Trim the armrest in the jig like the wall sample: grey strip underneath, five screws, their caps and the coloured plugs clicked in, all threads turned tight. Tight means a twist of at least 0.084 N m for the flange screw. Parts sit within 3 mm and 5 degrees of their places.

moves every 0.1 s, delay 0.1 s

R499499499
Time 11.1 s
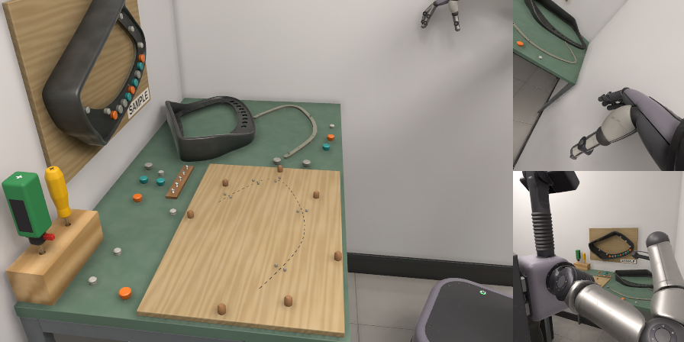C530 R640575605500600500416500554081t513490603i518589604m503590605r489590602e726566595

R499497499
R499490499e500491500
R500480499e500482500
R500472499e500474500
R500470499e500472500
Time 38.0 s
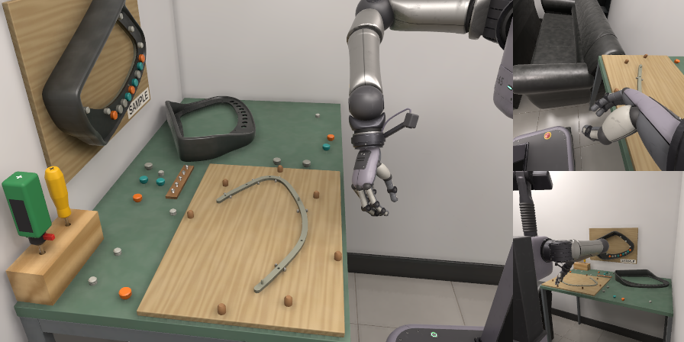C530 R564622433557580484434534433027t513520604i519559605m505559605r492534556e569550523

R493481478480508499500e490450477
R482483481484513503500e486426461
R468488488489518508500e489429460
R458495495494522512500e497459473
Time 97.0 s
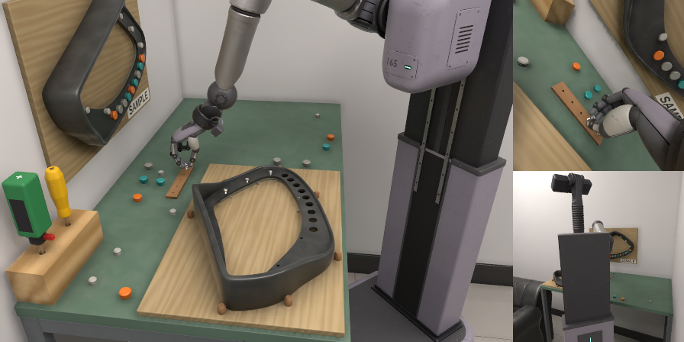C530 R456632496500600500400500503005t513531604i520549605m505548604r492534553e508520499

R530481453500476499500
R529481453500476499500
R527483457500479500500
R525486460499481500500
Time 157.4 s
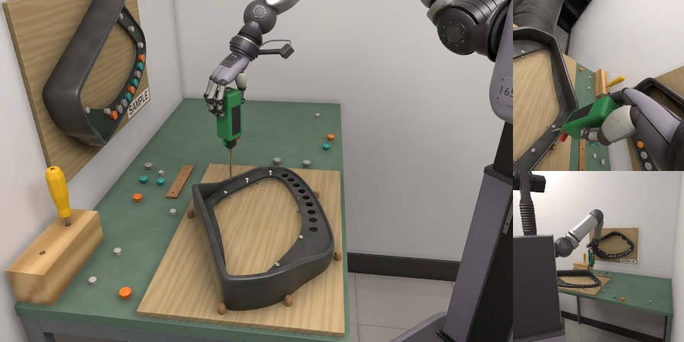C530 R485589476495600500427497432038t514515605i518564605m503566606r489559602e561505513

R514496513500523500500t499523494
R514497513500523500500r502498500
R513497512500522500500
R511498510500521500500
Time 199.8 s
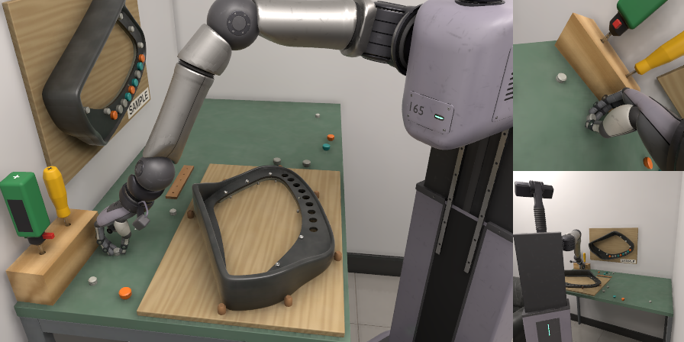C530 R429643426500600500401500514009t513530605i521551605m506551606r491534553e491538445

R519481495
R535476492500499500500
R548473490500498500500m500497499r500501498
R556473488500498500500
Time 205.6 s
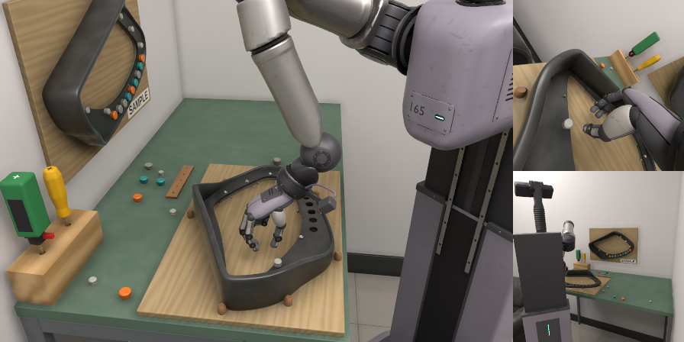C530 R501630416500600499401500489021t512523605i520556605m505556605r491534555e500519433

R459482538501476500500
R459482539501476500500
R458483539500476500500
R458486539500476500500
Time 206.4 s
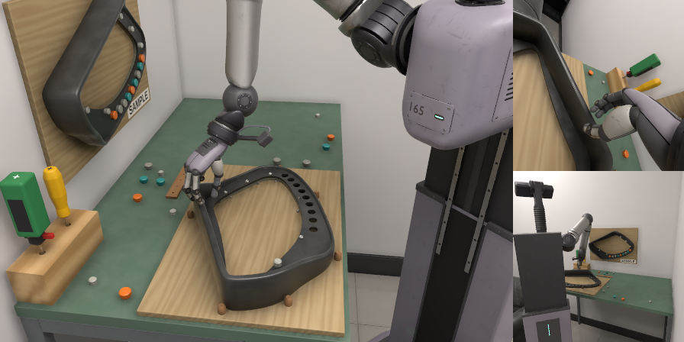C530 R472620441500600499422499438021t512523605i520556605m505556605r491534555e504507476

R465502533501479500500
R469510531501482500500
R472518527501484500500
R479522520501487500500
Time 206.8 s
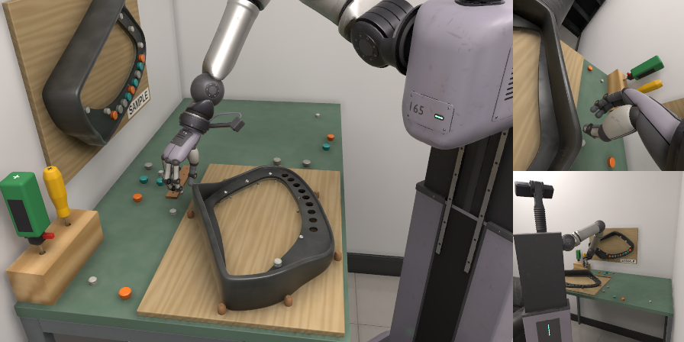C530 R460622453500600500439500421021t512523605i520556605m505556605r491534555e510521503

R484522514500490500500e506549519
R489519510500492500500e503538510
R490518509500493500500e500530505
R491518509500494500500
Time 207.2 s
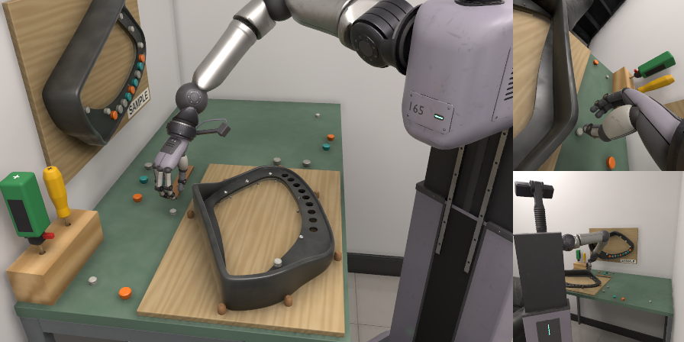C530 R454629458500600500449500414021t512523605i520556605m505556605r491534555e513539512

R492521509
R494522506500498501500
R496517503
hold
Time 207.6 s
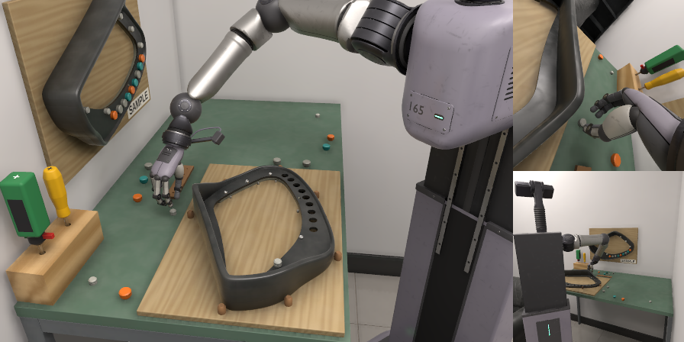C530 R451636461500600500453500412021t512523605i520556605m505556605r491534555e511545511

R500503499500500500500
hold
hold
hold
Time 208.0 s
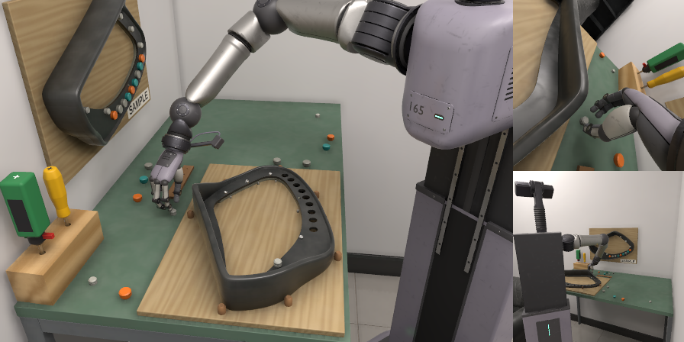C530 R451638461500600500453500412021t512523605i520556605m505556605r491534555e509546509

R502504500
R502509500
R502512500
R501512499
R501508499
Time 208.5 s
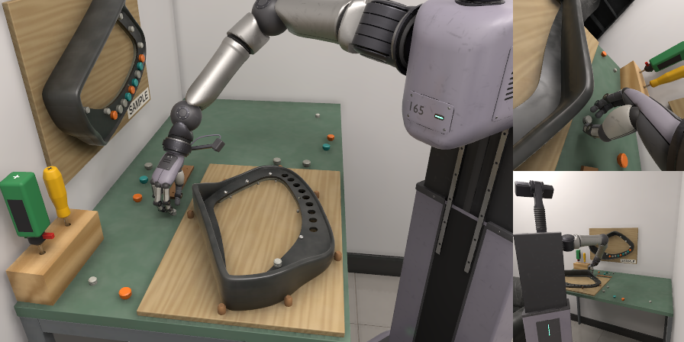C530 R451641461500600500453500412021t512523605i520556605m505556605r491534555e508547509

hold
hold
hold
hold
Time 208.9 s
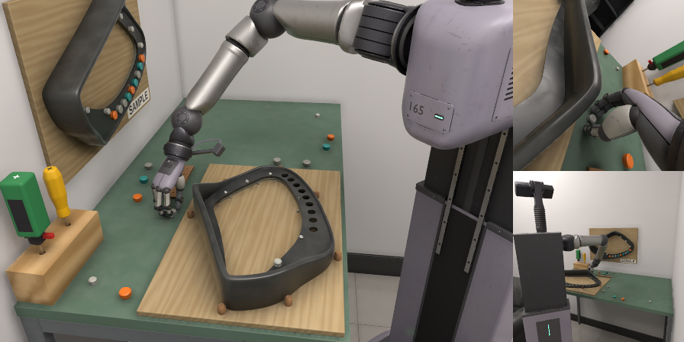C530 R452643461500600500453500412021t512523605i520556605m505556605r491534555e507548508

hold
hold
R501499499
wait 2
Rt500507500i500495500m501495500
hold
Rt500507500i500494500m500495500
Rt500507500i500494500m500495500
Rt500502499i500494500m500499500
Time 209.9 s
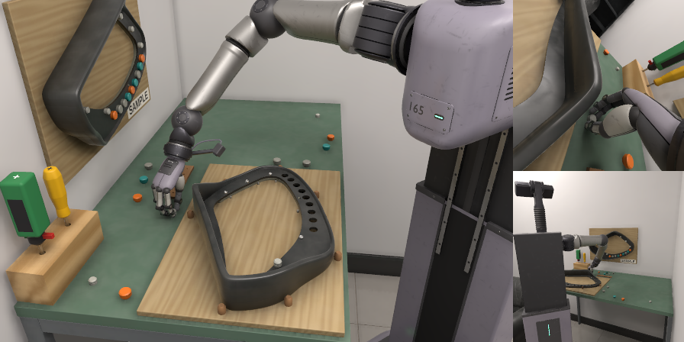C530 R452643460500600500453500412011t513528605i520551606m506552605r491534555e507548508

Rt500504498i500498499m500499499
Rt501509497i499497498m500497498r500500499
Ri499499498r500500497
Rt501507498i499498499
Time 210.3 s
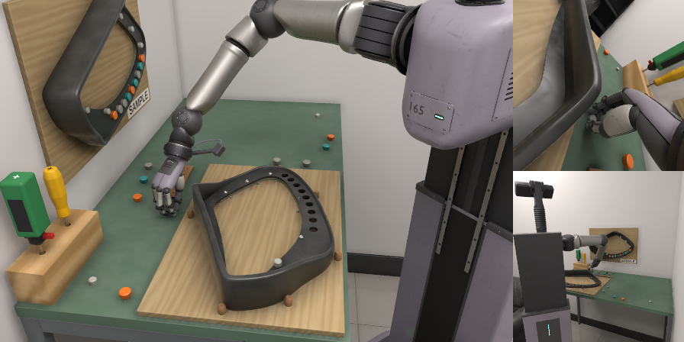C530 R452643460500600500453500412009t512529605i520549606m506551605r491534555e507548508

hold
R502494500r500500498
R504486501i499496499
R507478503
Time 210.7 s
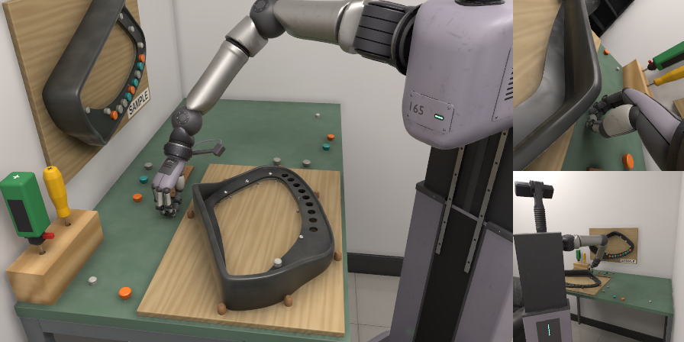C530 R452643461500600500453500412009t513530605i520550605m506551605r491534552e508548508

R511474504r500501499
R514474502r500501499e541529532
R515475501t500507498
R516471505r500500499
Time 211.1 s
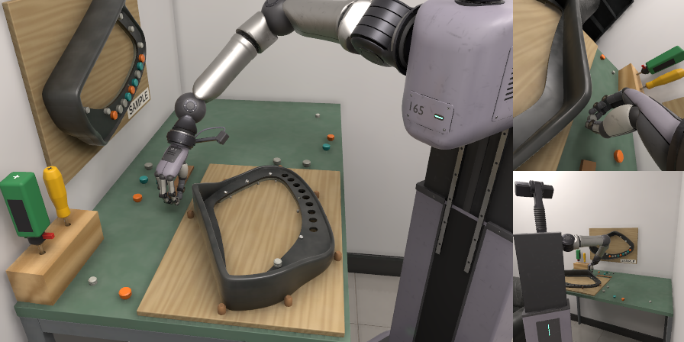C530 R455635462500600499453500412009t513529605i520550605m506551605r491535551e516550515

R520464511
R525463513
R526472514
R529486514
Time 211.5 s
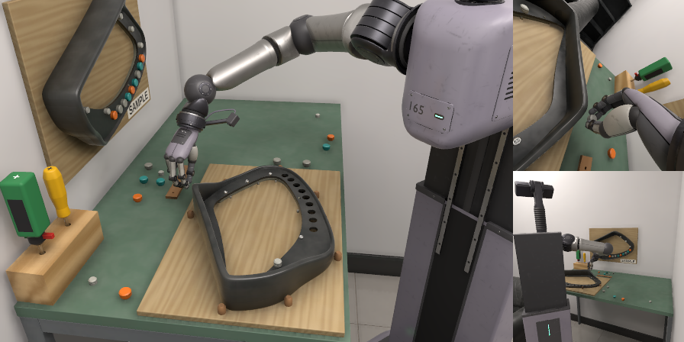C530 R461624464500600499453499412008t512530605i520550605m506551605r491535550e531562523

R536502515
R540515516
R540526515
R532531511
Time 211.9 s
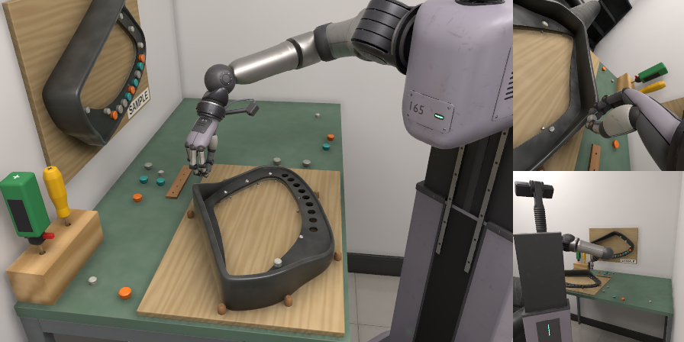C530 R472623469500600500453500412008t512530605i520550605m506551605r491535550e545567526

R520530506
R510524503e507506499
Re502506498
hold
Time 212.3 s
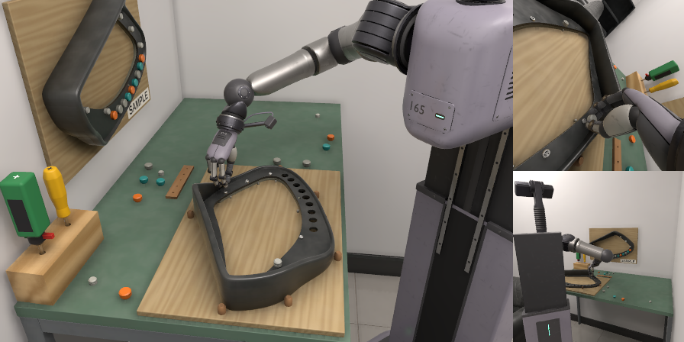C530 R481633473500600500453500412008t512530605i520550605m506551605r491535550e553569526

R500501499
hold
hold
hold
hold
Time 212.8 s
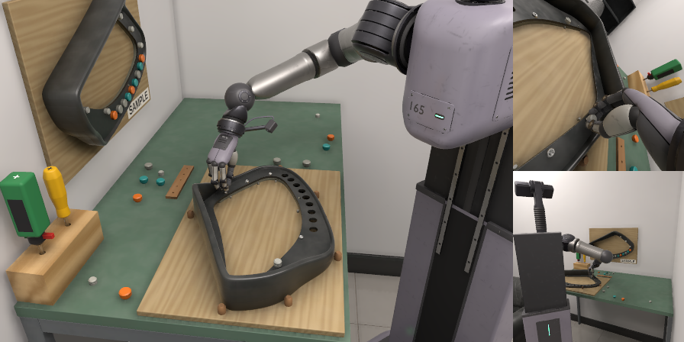C530 R481634473500600500453500412008t512530605i520550605m506551605r491535550e553570526

hold
R499500498
hold
hold
R500499499
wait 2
R501502499
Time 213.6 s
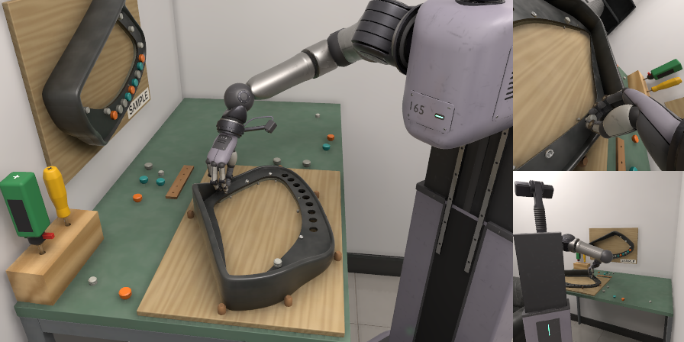C530 R481634473500600500453500412008t512530605i520550605m506551605r491535550e553570526

R501504499
R501506499
R500505499
hold
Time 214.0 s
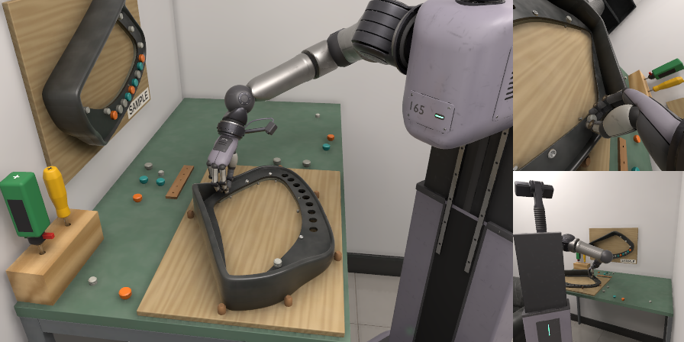C530 R481636473500600500453500412008t512530605i520550605m506551605r491535550e553570526

hold
R500500499
Rt502507498m499496498
hold
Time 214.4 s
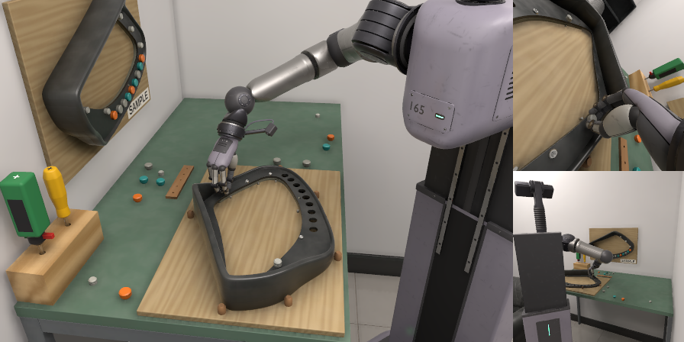C530 R481636473500600500453500412008t512530605i520550605m506551605r491535550e552570526

hold
Rt500503499i500498499m500498499
Rt499500500i500499500m501501500
Rt499498500i500502500m501502501
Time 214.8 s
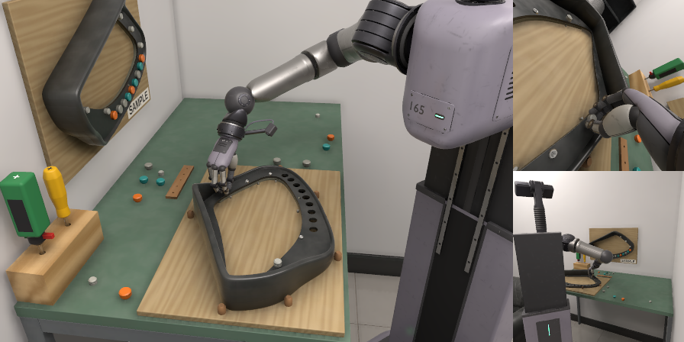C530 R481636473500600500453500412009t514529605i520550605m505551605r491535550e552570526

Rt499497500i500503500m500504500
Rt499496500i500504500m500504500
Rt500495500i500505500m500505500r500500501
Rm500502500r500499503
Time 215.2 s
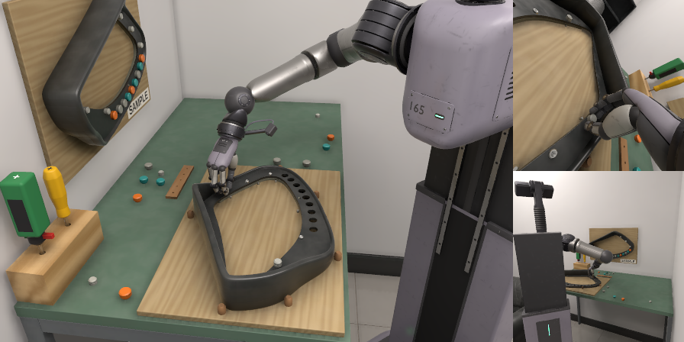C530 R481636473500600500453500412016t513526605i520553605m505555605r491535550e552570526

Ri500502500r500499504
Rm500499500r500499504
Rr500500503
R500494499
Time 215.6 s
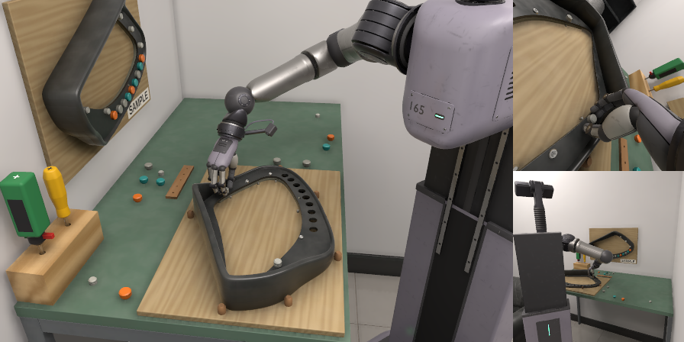C530 R481636473500600500453500412021t513523605i520556605m505556605r492534554e552570526

R500486499
R500471499
R500454499e508493503
R500441499e509493503
